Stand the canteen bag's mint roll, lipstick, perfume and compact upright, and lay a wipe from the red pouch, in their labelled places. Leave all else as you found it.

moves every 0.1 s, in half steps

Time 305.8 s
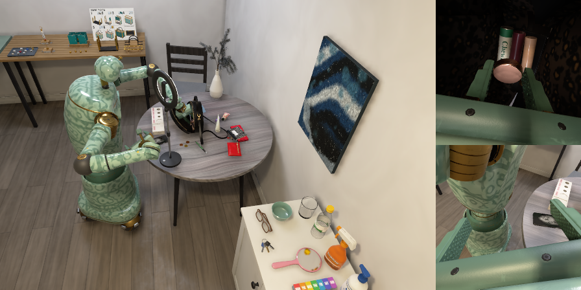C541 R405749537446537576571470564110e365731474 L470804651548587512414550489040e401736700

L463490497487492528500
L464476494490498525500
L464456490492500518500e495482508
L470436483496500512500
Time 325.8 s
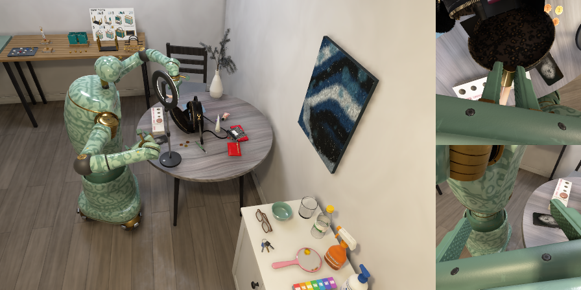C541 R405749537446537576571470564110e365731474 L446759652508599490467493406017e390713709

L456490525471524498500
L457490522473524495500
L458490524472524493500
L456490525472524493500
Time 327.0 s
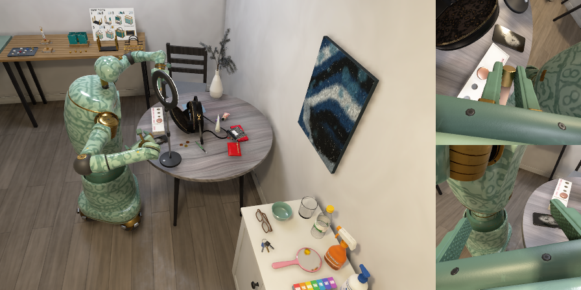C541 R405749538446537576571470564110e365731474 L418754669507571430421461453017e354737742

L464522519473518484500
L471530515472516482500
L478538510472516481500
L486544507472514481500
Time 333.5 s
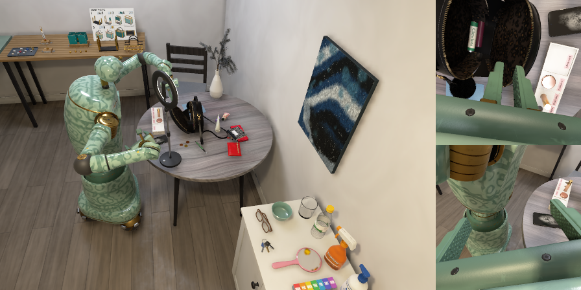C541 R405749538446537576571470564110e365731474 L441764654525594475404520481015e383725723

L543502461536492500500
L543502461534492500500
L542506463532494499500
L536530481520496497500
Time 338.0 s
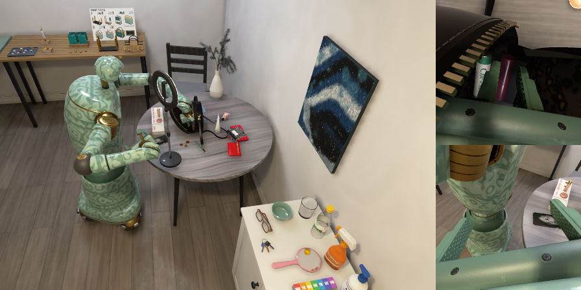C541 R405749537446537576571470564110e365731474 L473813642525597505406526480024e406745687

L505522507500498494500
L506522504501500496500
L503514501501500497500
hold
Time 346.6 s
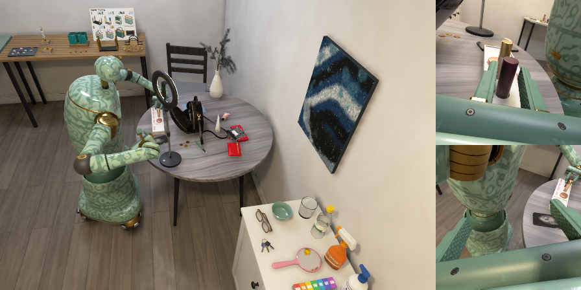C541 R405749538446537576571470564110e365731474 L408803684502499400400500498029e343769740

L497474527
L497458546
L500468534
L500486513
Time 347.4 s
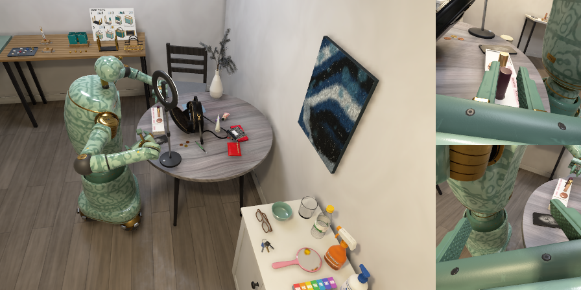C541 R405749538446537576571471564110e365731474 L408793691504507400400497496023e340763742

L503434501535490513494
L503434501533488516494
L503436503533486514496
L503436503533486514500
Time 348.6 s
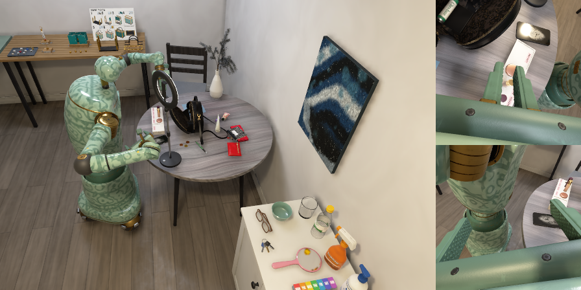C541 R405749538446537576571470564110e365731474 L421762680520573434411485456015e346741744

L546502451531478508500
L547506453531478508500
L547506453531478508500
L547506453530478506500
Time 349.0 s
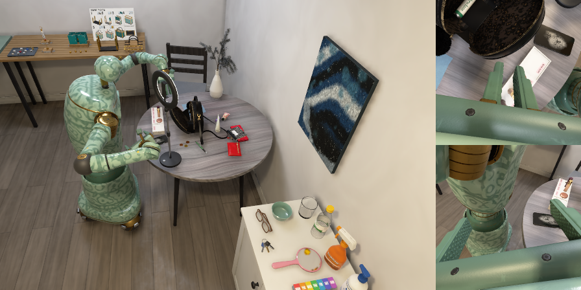C541 R405749538446537576571471564110e365731474 L433763668524588460422493438015e364735738

L547504453532478505500
L547504453531478504500
L545504454530478502500
L545502454530478502500
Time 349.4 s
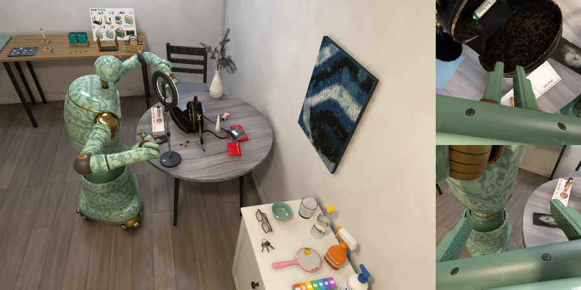C541 R405749538446537576571470564110e365731474 L442764658526595482432505427015e382725724

L545500454530478502500
L542500457526472501500
L525500474506444500500
L507500491483414495500
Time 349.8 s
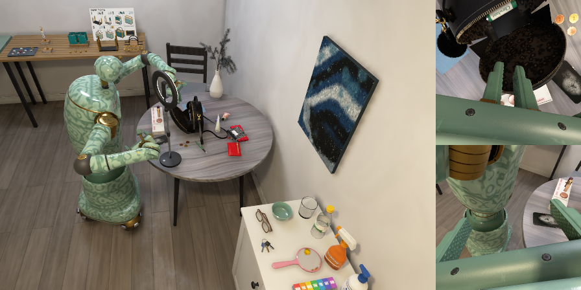C541 R405749537446537576571470564110e365731474 L450765650525597505462515409015e394718707

L498500501474402492500
L498500501475398494500
L499500498475398494500
L500500500474398492500
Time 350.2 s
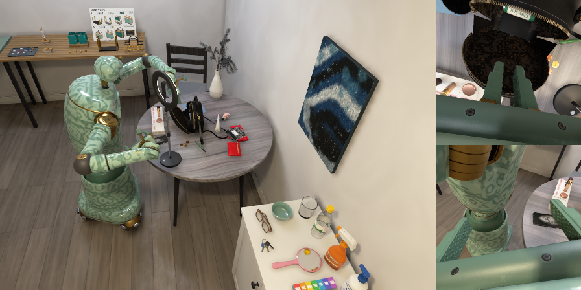C541 R405749537446537576571470564110e365731474 L450765649525597505537495407015e395722706

L499498503474398492500
L496500501473398495500
L497500499473400495500
L499500498475400494500
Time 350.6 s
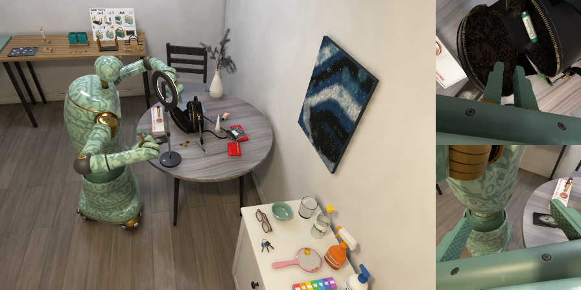C541 R405749537446537576571470564110e365731474 L450765650525597504590478462015e396727707

L500500500475398494500
L500504500476406494500
L509530501485442495500
L520558503
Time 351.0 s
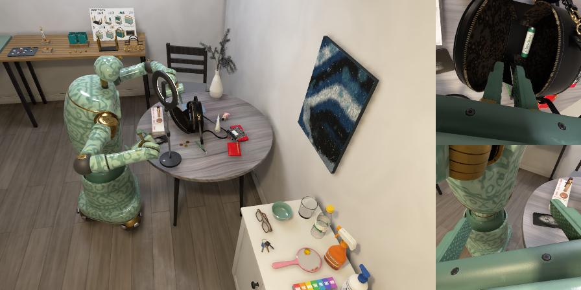C541 R405749537446537576571470564110e365731474 L452769650526596505595473518015e398733706

L525570506501498497500
L525570504501500497500
L523568504501500496500e502534499
L521564505e500530500
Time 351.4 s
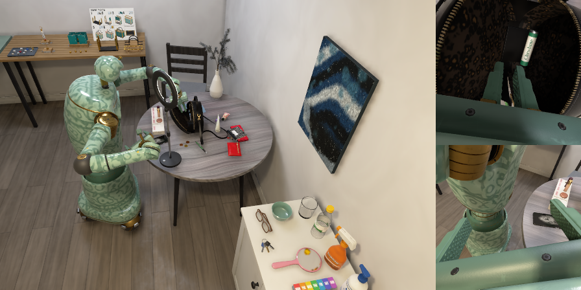C541 R405749537446537576571470564110e365731474 L458785651528596505594472518015e399742706

L514540503
hold
hold
hold
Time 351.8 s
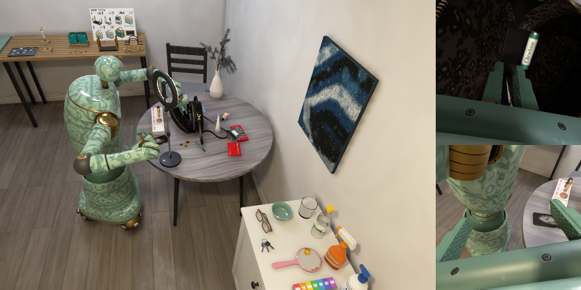C541 R405749537446537576571470564110e365731474 L459788651528596505594471518015e399745705

L509528497501500497500
L523558492e507526485
L529566492502502493500e507526485
L535560498503502484500e502522493
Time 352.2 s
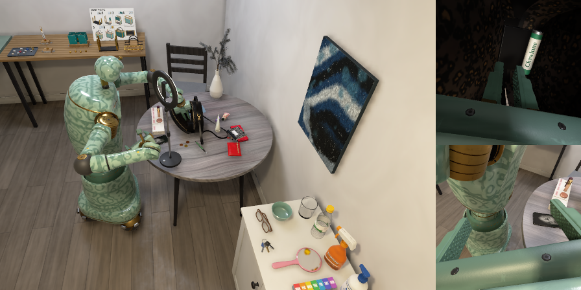C541 R405749537446537576571470564110e365731474 L464800650532594506593467517015e400749703

L545550507504500475500e501514496
L552540513506500470500e501506496
L549532518508500474500e501510496
L540528522505498483500e501510497
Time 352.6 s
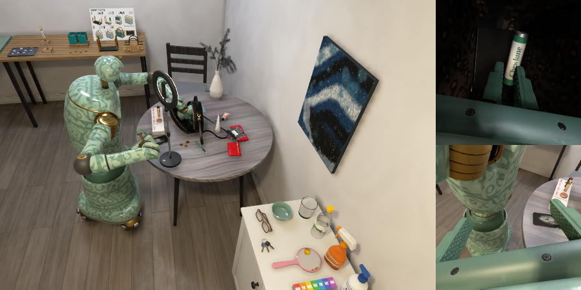C541 R405749537446537576571470564110e365731474 L474808652547587510586452516015e400752702

L529524528500500494500e499502503
L522518532498502501500e496502506
L514518521497502503500
L502520506498500507500
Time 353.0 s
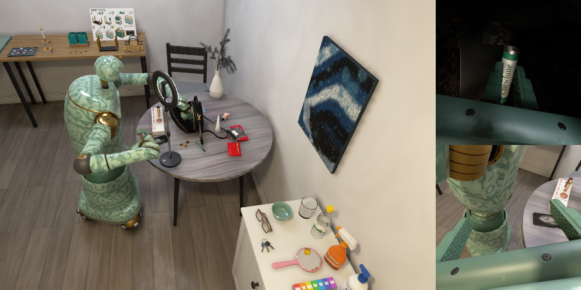C541 R405749538446537576571470564110e365731474 L479813658548587509585451516015e400753702

L491512499498500511500
L482504496497500516500
L477506496497500516500
L477506496496500518500
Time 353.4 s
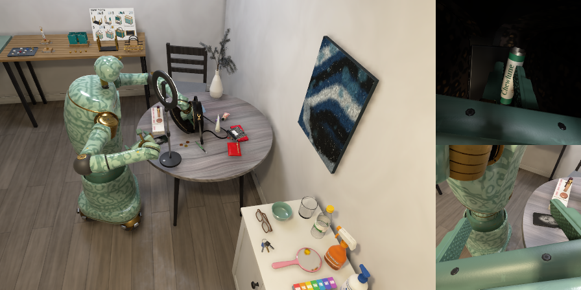C541 R405749537446537576571470564110e365731474 L476815657539592507590461517016e400753701

L475506496496500518500
L477502496497500516500
L484496497
L496488501501500502510
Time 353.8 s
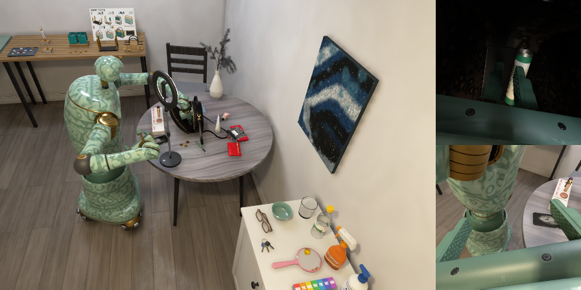C541 R405749537446537576571470564110e365731474 L472815656530595506593469518016e401752700

L512484509502498487500
L521486516503496473500
L515492512503498480500
hold
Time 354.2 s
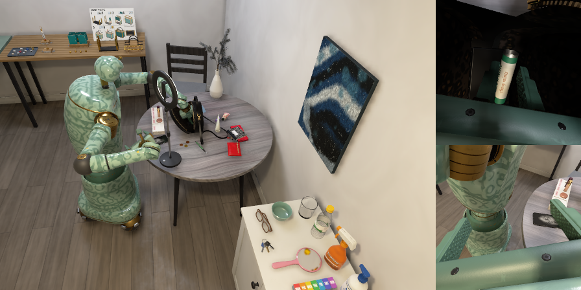C541 R405749538446537576571470564110e365731474 L475812658542590508588457518025e399752703

L500498500
hold
hold
hold
L503506501499500503500
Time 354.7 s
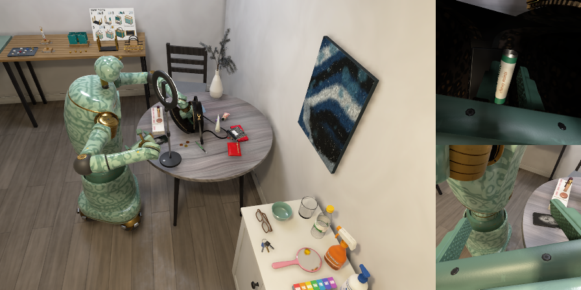C541 R405749537446537576571470564110e365731474 L475812659542590508589457518025e399752703

L508514504499498504500
L508520504
L507520502
L504512501
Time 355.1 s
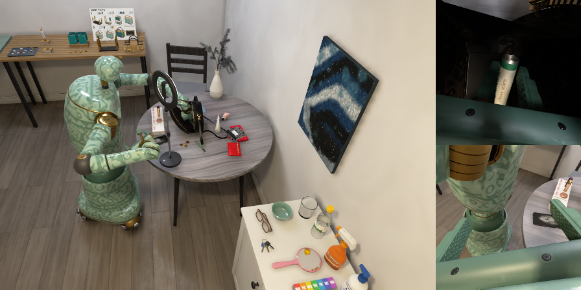C541 R405749537446537576571470564110e365731474 L477816659540591508589459519025e400754701

hold
hold
L501502502500500500497
hold
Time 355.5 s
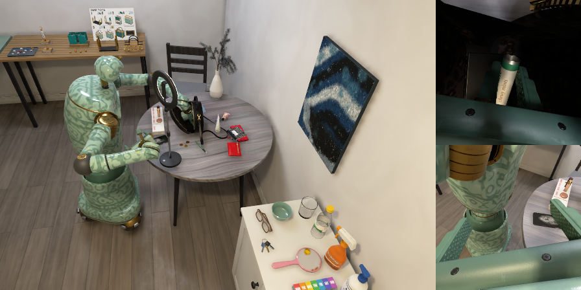C541 R405749537446537576571470564110e365731474 L477817659540591508589459519023e400754701

L500500500500500500497
L500500500
L500500500500500500497
L500500500500500500497
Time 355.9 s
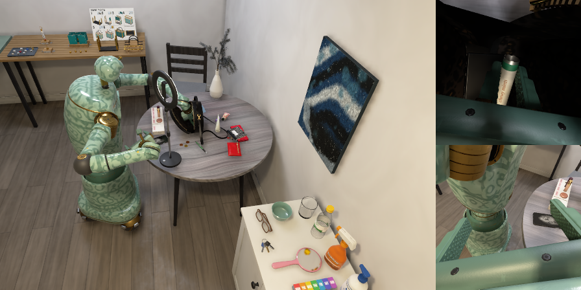C541 R405749537446537576571470564110e365731474 L477817659540591508589459519021e400754701

L500500500499500498497
L500500500499500498497
L500500500500500500497
L500500500500500500497
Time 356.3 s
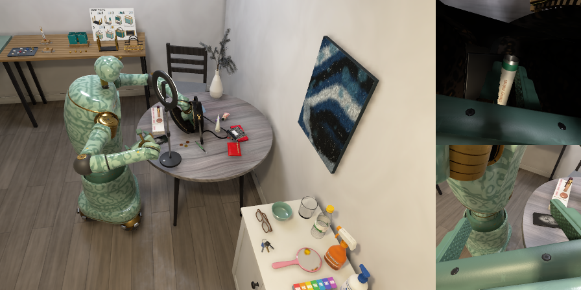C541 R405749537446537576571470564110e365731474 L477817659540591508589459519020e400755701

L500500500500500500497
L498498501500500500497
L496486499499500498497
L495474498502500495497
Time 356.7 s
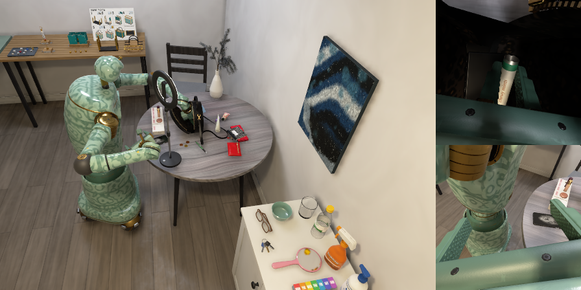C541 R405749538446537576571470564110e365731474 L477815659541591508589458519020e400754702

L491468486511496490500
L485466476519492487497
L476460475514496493500
L465460481503500503500
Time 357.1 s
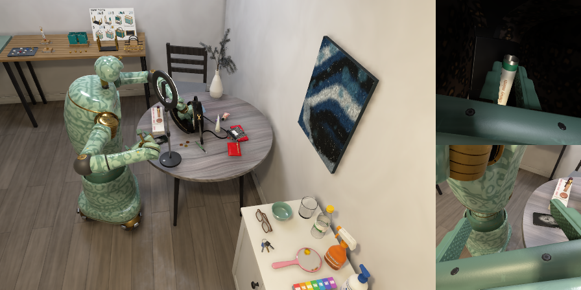C541 R405749537446537576571470564110e365731474 L474808655547587518585451518020e401748700

L459464481493504515500
L456466480488506526500
L459456481489504523500
L463444486490502519500
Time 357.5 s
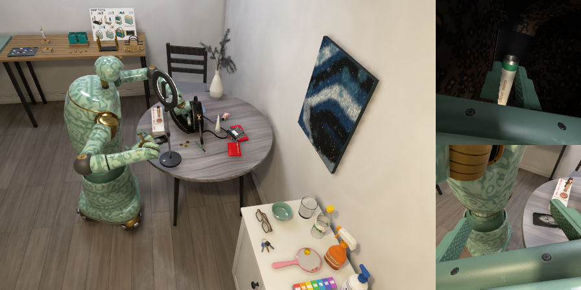C541 R405749537446537576571470564110e365731474 L464798651534594510592465518020e400742702

L469436496490502512500
L476438504492502507500
L488462507495502504500
L497486503
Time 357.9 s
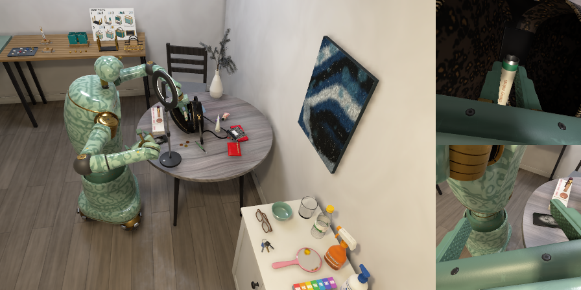C541 R405749538446537576571470564110e365731474 L460788651529595505594470517020e398736706

hold
hold
L486462497499500509500
L475426494497500516500
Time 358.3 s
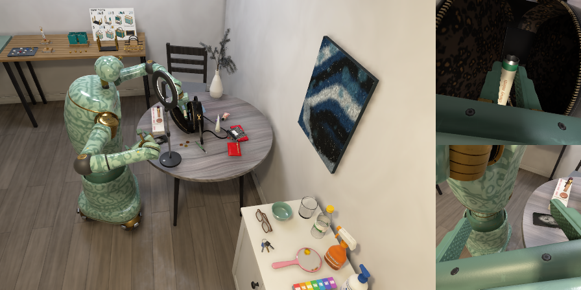C541 R405749538446537576571470564110e365731474 L458783651525597505595475518020e398734705

L472410493496500518500
L472412493494500519500
L472412493495500521500
L475418494498506518500
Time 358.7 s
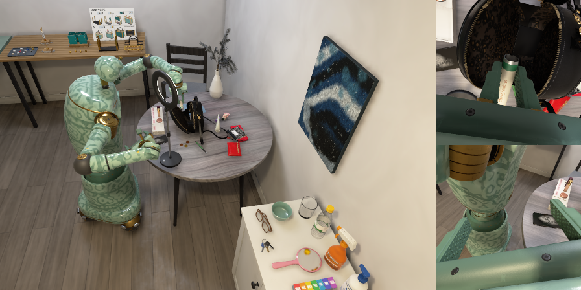C541 R405749538446537576571470564110e365731474 L453766650512599502598488518020e397721703

L483448495502544512500
L493482498506584506500
L498500501508600504500
L500500500507604502500
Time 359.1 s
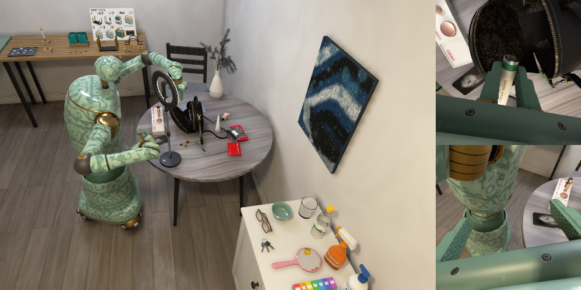C541 R405749538446537576571470564110e365731474 L450760650507600502590495457020e396715700

L500498500507606502500
L498498501507606502500
L500500500507604502500
L500500500507604502500
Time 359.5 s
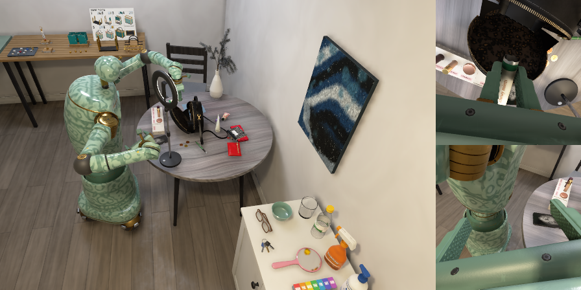C541 R405749537446537576571470564110e365731474 L450760650507600502542499409020e395712700

L498498501505604502500
L495498504503600501500
L481496518493572498500
L465494532480540497500
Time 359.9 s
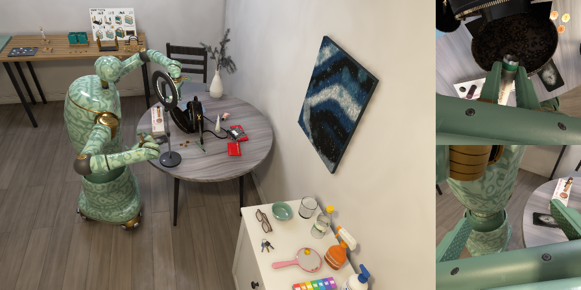C541 R405749537446537576571470564110e365731474 L449760651507600498474500403020e393711703

L457492539471526498500
L455492540471524496500
L455492540473524495500
L455490540473524495500
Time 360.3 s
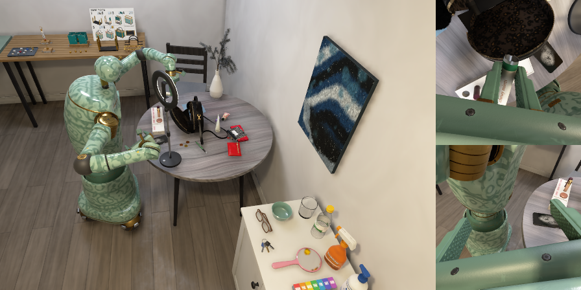C541 R405749537446537576571470564110e365731474 L438758661508596473453480414020e382718722

L457490539472524493500
L457490539472524493497
L455490540473524491500
L455488540472522489500
